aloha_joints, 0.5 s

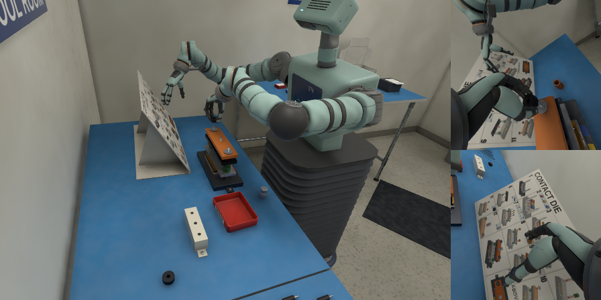R joints 50 54 -9 104 102 -106 35, 550 -262 189, 1 0 -100, 82 57 1, 81, tips 12 -11 103, 20 87 105, 6 90 105. L joints 97 39 -71 110 94 -69 51, 437 -78 180, 0 0 -100, -43 90 0, 22, tips 12 -21 104, 20 -56 105, 6 -56 105. Torso joints 205. Base. Camera 732 786 619, -32 -78 -53, -94 33 7
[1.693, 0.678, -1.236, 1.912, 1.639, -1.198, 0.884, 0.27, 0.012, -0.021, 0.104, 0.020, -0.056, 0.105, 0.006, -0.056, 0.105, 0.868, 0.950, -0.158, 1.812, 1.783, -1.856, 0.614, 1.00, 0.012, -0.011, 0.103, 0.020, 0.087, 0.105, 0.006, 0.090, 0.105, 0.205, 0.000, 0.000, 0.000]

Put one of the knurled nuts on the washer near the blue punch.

[1.665, 0.679, -1.241, 1.917, 1.613, -1.179, 0.878, 0.09, 0.014, -0.040, 0.099, 0.018, -0.046, 0.102, 0.005, -0.046, 0.101, 0.868, 0.950, -0.158, 1.812, 1.783, -1.856, 0.614, 1.00, 0.012, -0.011, 0.103, 0.020, 0.089, 0.104, 0.006, 0.090, 0.105, 0.205, 0.000, 0.000, 0.000]
